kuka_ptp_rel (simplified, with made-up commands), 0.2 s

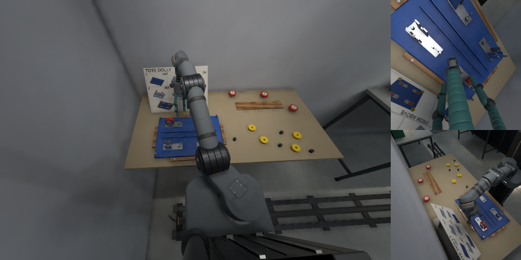R joints -36 24 60 42 -37 121 61, 574 199 109, -35 0 -94, -94 1 35, 79. Torso joints 732. Base. Camera 12 165 734, 56 -4 -83, -6 -100 0

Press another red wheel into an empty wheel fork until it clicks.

PTP_REL {A1 0.37, A2 -0.56, A3 0.33, A4 -0.51, A5 -0.16, A6 0.33, A7 0.02}
SET_base({forward -0.9, left -54.8, turn_left 0.07})
